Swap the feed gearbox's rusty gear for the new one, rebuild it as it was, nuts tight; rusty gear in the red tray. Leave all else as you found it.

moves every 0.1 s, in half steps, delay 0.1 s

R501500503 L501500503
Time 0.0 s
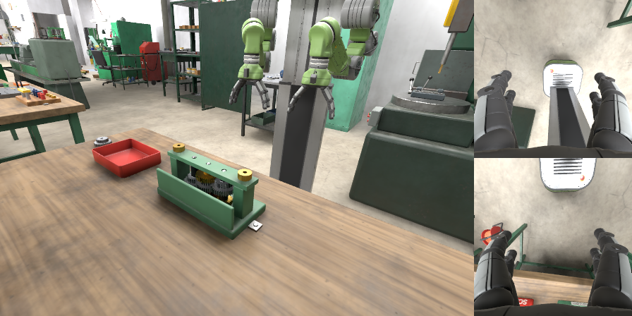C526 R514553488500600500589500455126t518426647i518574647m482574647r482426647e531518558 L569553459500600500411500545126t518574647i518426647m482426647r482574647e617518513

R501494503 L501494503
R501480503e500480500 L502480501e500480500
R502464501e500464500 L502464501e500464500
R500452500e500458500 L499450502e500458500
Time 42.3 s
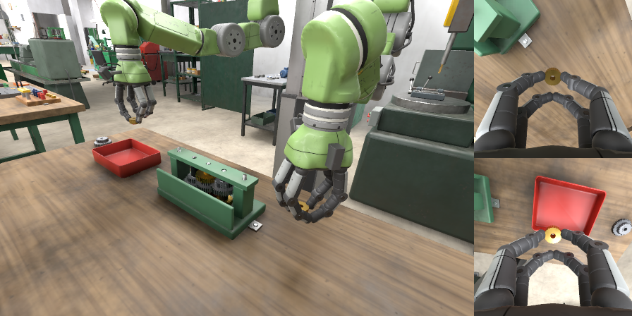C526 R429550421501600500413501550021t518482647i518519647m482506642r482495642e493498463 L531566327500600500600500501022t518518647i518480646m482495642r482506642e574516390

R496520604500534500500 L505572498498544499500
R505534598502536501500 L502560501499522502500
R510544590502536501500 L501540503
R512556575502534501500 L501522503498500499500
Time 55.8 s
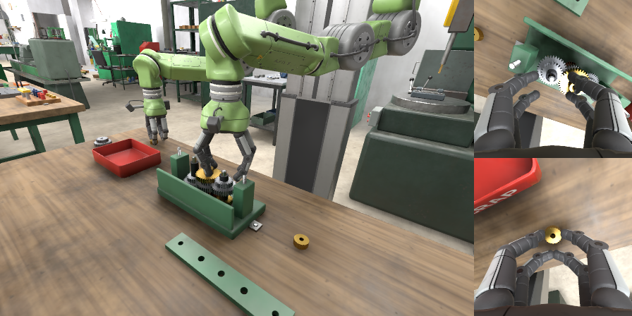C526 R430580451500600500449500586021t518482647i518519647m482506642r482495642e504513473 L495561360500600500403500524045t518530647i518470647m482470647r482530646e562500398

Ri498472487
Rt500512495i498482493m500492496r500508496 Lt500495500i500504500m500505500r500497501
R502500501500502500500t500502499i500497499m500498499r500502499 Lt500490500i500510500m500510500r500491501
R502500501500506500500t500499500i500501500m500501500r500499500 Lt500488500i500512500m500512500r500489500
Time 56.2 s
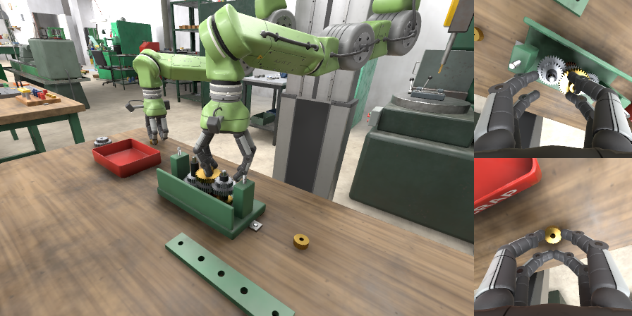C526 R430580451500600500449500586022t518481647i518519647m482506642r482494642e504513473 L495561360500600500403500524040t518527647i518472647m482472647r482529646e562500398

R503500499500506500500t500499500i500501500m500501500r500499500 Lt500488500i500512500m500512500r500488500
R503498499500504500500t500498500i500501500m500502500r500498500 Lt500495500i500511500m500511500r500488500
R502496501t500498500i500502500m500502500r500498500 Lt500495500i500505500m500506500r500495500
R502484501t500493500i500507500m500511502r500488502 Lt500496500i500499500m500504500r500495500
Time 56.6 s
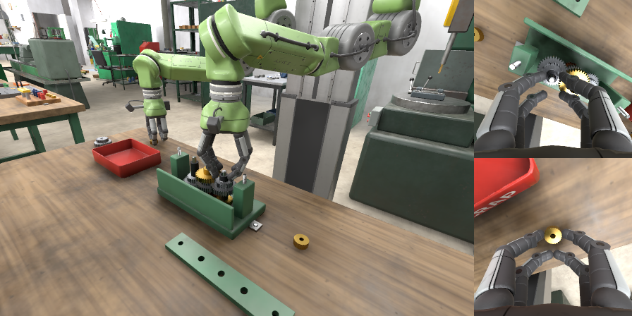C526 R430580450501600500452500588027t518479647i518522647m482508643r482492642e504513473 L495561359500600500403500524017t518515647i518483648m482486647r482515647e562500398

R502456501t500489499i500512499m500519503r500481503 Lt500494498i500510496m500507497r500493497
R502432501500504500500m500520503r500480503 Lt500488494i500521491m500516492r500484492
R501416496500510500500t500495500i500506500m500515502r500485502 Lt500485492i500528487m500521489r500480489
R501412481500516500500 Lm500516491
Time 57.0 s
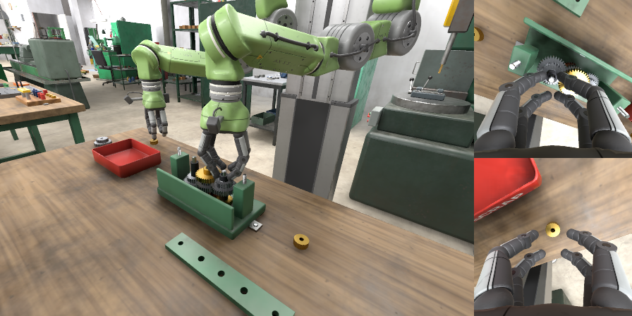C526 R430569450500600500454500589048t518468646i518532646m482527646r482473646e504509473 L495561359500600500403500524013t518513646i518483647m482495643r482506643e562500398

R500424457500522500500 L502494501t500484493i500527487r500485492
R500440434501526498500m500502500 L502482501t500484492i500527487m500516491r500484492
R502456411501528498500r500499500 L502460501500498500500
R505470399500528500500 L507446494500494500500
